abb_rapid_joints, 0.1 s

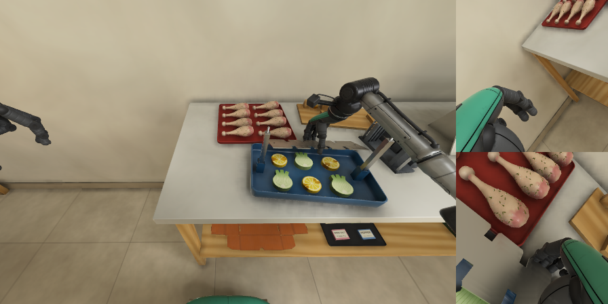R joints 63 44 -39 80 54 -88 16, 602 -306 30, -31 -1 -95, 95 6 -31, 79, tips 16 2 125, 20 96 125, 4 96 125, -13 97 121, -28 94 108. L joints 81 114 -56 123 111 -62 -9, 393 408 204, 1 0 -100, -94 34 -1, 64, tips 15 -7 124, 24 -86 126, 6 -86 126, -10 -40 66, -21 -39 59. Torso joints 197. Base. Head 0 34. Camera 168 0 426, 71 0 -71, 0 -100 0
T_ROB_R: MoveAbsJ [63.0,43.6,-38.8,80.0,53.9,-87.7,16.1], vmax, fine, tool0;
T_ROB_R: g_MoveTo 78.6;
T_ROB_R: Set_thumb [15.5,2.5,125.4];
T_ROB_R: Set_index [20.3,95.9,125.4];
T_ROB_R: Set_middle [3.7,96.3,125.5];
T_ROB_R: Set_ring [-13.0,96.8,121.5];
T_ROB_R: Set_little [-27.6,93.7,107.6];
T_ROB_L: MoveAbsJ [80.8,114.4,-56.0,122.7,111.0,-61.7,-9.2], vmax, fine, tool0;
T_ROB_L: g_MoveTo 64.1;
T_ROB_L: Set_thumb [15.0,-7.1,124.5];
T_ROB_L: Set_index [23.6,-86.0,125.8];
T_ROB_L: Set_middle [6.4,-86.4,125.7];
T_ROB_L: Set_ring [-10.3,-40.0,66.0];
T_ROB_L: Set_little [-21.3,-39.2,59.5];
Set_torso [197.2];
Set_base [0.0,0.0,0.0];
Set_head [0.1,34.4];

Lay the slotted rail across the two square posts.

T_ROB_R: MoveAbsJ [64.4,43.6,-38.4,80.3,54.3,-89.6,16.3], vmax, fine, tool0;
T_ROB_R: g_MoveTo 63.7;
T_ROB_R: Set_thumb [15.9,40.4,121.5];
T_ROB_R: Set_index [19.9,72.3,125.8];
T_ROB_R: Set_middle [4.1,83.9,125.2];
T_ROB_R: Set_ring [-12.6,89.7,122.3];
T_ROB_R: Set_little [-27.8,94.2,107.7];
T_ROB_L: MoveAbsJ [80.9,114.6,-56.1,122.8,111.2,-61.6,-9.4], vmax, fine, tool0;
T_ROB_L: g_MoveTo 64.2;
T_ROB_L: Set_thumb [14.8,-7.7,124.4];
T_ROB_L: Set_ring [-10.4,-40.1,66.2];
T_ROB_L: Set_little [-20.7,-39.2,58.6];
Set_base [-0.2,0.1,0.0];
Set_head [0.0,34.4];
